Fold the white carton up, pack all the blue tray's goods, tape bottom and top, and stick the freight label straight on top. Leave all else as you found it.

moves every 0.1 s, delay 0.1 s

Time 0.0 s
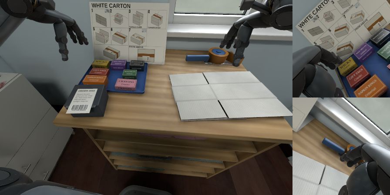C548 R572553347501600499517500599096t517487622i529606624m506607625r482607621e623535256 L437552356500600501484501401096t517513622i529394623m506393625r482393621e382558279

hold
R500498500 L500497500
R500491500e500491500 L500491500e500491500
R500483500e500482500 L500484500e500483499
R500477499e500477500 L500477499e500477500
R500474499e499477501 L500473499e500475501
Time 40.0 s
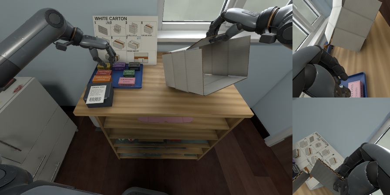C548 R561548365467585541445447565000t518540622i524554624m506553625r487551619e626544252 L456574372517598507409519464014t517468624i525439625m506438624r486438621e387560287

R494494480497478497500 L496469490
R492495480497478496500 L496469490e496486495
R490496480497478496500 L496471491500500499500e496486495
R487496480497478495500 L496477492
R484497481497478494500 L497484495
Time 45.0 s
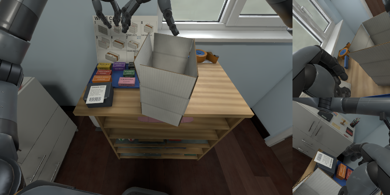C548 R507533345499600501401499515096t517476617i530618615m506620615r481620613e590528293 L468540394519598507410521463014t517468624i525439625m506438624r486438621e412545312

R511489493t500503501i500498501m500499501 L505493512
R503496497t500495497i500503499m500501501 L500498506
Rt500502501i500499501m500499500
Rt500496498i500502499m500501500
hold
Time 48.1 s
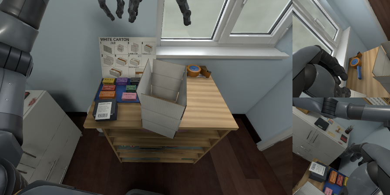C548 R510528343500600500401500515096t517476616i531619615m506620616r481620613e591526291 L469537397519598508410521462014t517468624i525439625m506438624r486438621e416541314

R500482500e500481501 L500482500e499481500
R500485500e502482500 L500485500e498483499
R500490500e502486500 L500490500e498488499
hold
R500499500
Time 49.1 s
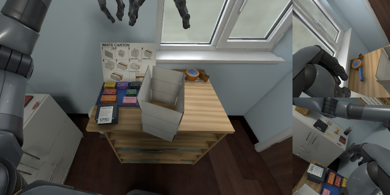C548 R510531343500600501401500516096t517476616i531619615m506621616r481620613e593527291 L470539397519598508410521462014t517468624i525439625m506438624r486438621e416543314

R506520497501515501500t500487490i501510492m500510492r499509492 L523517502499497502500
R508529496502521502500 L533523503499496502500
R510534495503524503500m500504497r499505496 L539527503499496502500
R510536494503526503500 L540529503498496503500
R509537494503526502500 L540530503498495503500
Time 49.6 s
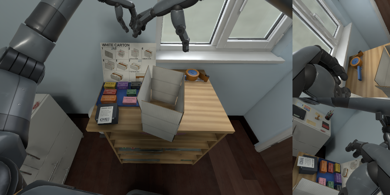C548 R514549341497600507418494557096t517465609i532629607m506631608r480631604e606533281 L489554399513599506412515454014t517468624i525439625m506438624r486438621e421549316

R507537494503526502500 L539530503499495503500
R507537494503526503500 L538530503499495502500
R508537495503526503500 L539529504499495502500
R509536495503526502500 L540530504499496503500e524505506
R509537495503526502500 L540530503499496503500e524503505
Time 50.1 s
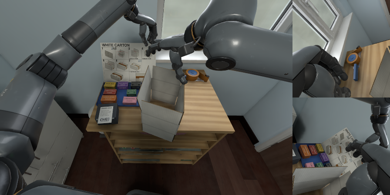C548 R518567338498599513451487586096t517464607i532629607m506631608r479631604e614538274 L508569401508600504416509447014t517468624i525439625m506438624r486438621e433554320

R508537495503526503500 L539530503499495502500
R507536495503526503500e495516508 L539530504499495502500
R507534496503525502500e493515511 L537528504499495503500
R507532496503523502500 L534526503500496503500
R505524496502517501500 L525519503500497502500
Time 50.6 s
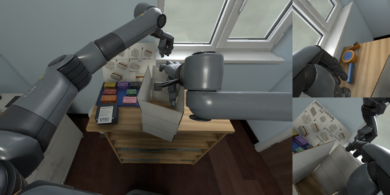C548 R523587335500598520500480598096t517464607i532629607m506631608r479631604e612547278 L530586402503600502420503440014t517468624i525439625m506438624r486438621e450556322

R503514498501511500500 L516511502
R501506499 L507505500500499500500
R499502499500501500500
hold
hold
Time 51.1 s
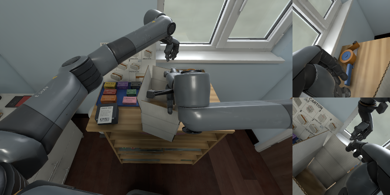C548 R524590335502598521507479598096t517464607i532629607m506631608r479631604e611550280 L533588403502600502421503439014t517468624i525439625m506438624r486438621e455556321

R500504500 L500505500
R500510501 L500511500
R499519501 L499521500
R499525501500501500500 L499529499
R501524505500502500500 L498528494
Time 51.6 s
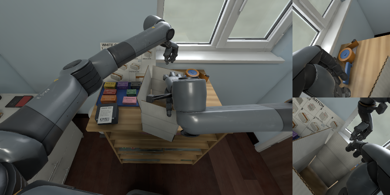C548 R523597335502598521507479598096t517464607i532629607m506631608r479631604e610554280 L533596403502600502421503439014t517468624i525439625m506438624r486438621e454560321

R504518511500504500500e498507502 L497521489
R507508518500506500500e496502504 L496510483
R509501523500507500500e497498504 L495502478
R510501526500507500500t500499499 L493500475
R509503527501505500500 L493502474
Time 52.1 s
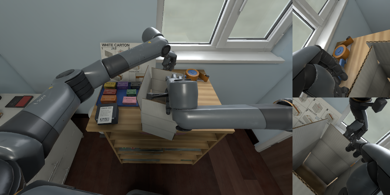C548 R527602345504598520517479596096t517463607i532629607m506631608r479631604e608555282 L530602393502600503421503439012t516467624i525439625m506438624r486438621e443567320

R508506524501503500500t500499499 L489506476
R507510520500502500500 L485509479t502502500e473506493
R504512516 L481513483t502504501
R503515514 L479516485t502507501
R502520511498500501500 L479521487t502509502
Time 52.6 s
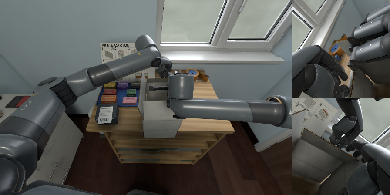C548 R530608356505598520520479596096t517463606i532629607m506631608r479631604e606558284 L522607383502600503421504439008t517462622i525439625m506438624r486438621e429572316

R502524508495500501500 L482523489t501510502
R502528505491501502500e496506503 L488523491t501510503
R502529502489501503500e496505503 L493520494t500510503
R503525501489501503500r500499500 L497515497t500509502
R503520500492501502500 L499510499t499507501
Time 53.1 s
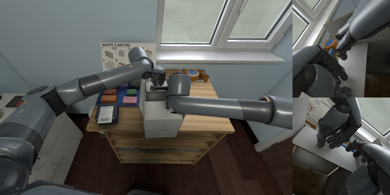C548 R530620358501600503519497598096t516463606i532629607m506631608r479631604e604561286 L517615379503600503421504439013t518468624i525439625m506438624r486438621e422576312

R503515499495501501500r500499500 L499509500
R502511499 L499505501
R502509499 L498496502t498505501
R502509498t502499499 L498485502t498504501
R501509498 L498467502t499499500
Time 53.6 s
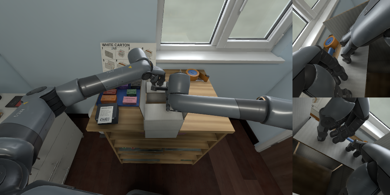C548 R530623358501600500519499598096t516463606i532629607m506632607r479631603e604562286 L516613378502600502421503439019t517474625i525439625m506438624r486438621e422575312

R502509498m500499500 L497453502t500495499
R502509498 L495449503499502501500t500495499
Rr500499501 L493453503499504503500t500496499
Rt503499499 L488465504498508506500
Rm500498502 L483477504497513510500e504475506
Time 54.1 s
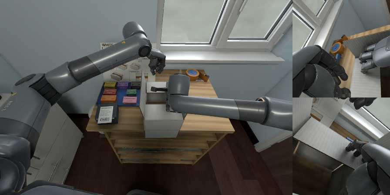C548 R530623358501600501519499598096t516463606i532629607m506632606r479631603e604562286 L512589379498600501417499444014t517469624i525438625m506438624r486438621e422564316

L478489505495517513500
Ri500501499r500499501 L475498505494520515500
Rm500498502 L474503504494522516500
L473503504495522517500
Rr500499501 L474503504495521516500
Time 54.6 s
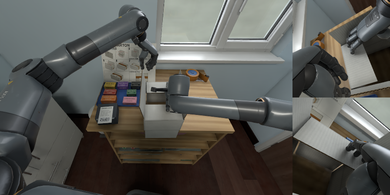C548 R531623358501600501519498598096t517463606i532630606m506632607r479631604e604563286 L497587381470595498407470479014t517468624i525438625m506438624r486438621e427555319

Rm500497503 L476503503495520515500
Ri500499501 L483503502496515512500
L489503502498510508500
Rt503500499r500500501 L495501502
L499501502499501501500
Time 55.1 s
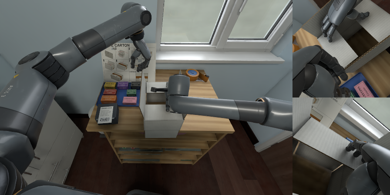C548 R530623358501600502519498598096t517463606i532629607m506632607r479631604e604563286 L488588382453588502412453503014t517468624i525438625m506438624r486438621e431552320

hold
Rt503499499
Rm500496502
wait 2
Rr500499500 L501501502
hold
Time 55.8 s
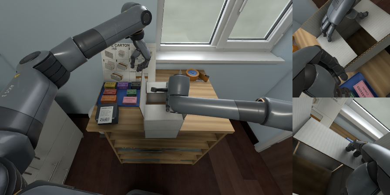C548 R531623358501600502519498598096t517463606i532629607m506632607r480631604e604563286 L488588382453588502412453503014t517468624i525438625m506438624r486438621e432552320

Rm500496503 L500501502
hold
hold
R501507498 L496501492500494500500
L492502483500488501500
R501505498 L493508482500487502500
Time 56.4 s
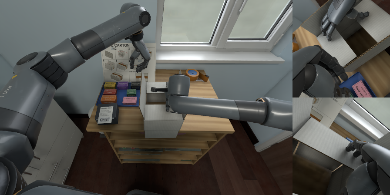C548 R530623358501600502519498598096t517463606i532629607m506631607r480630604e603563286 L486589378452588498412452495014t517468623i525438625m506438624r486438621e427553319

R501503498 L499515485500490502500
L512515492499494502500
R501502499m500495502 L523511498
Rr500501500 L530507500500500501500
L530508499m500495502e522500506
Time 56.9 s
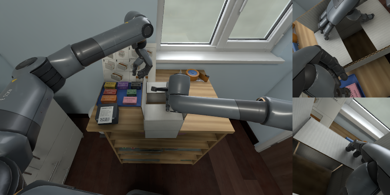C548 R531623358501600501520499598096t518463606i532629607m506631608r480630605e604562286 L493594374451587493414450486010t517468623i525438625m506445622r486438621e430555320

Rt501500500r500501499 L529513499m500492504e523500506
R500504499m500497502 L527517499m500490504
L524522499499500500500m500489504
Rr500501499 L522523500499500498500m500488504
Rt500500499 L517525500500501494500
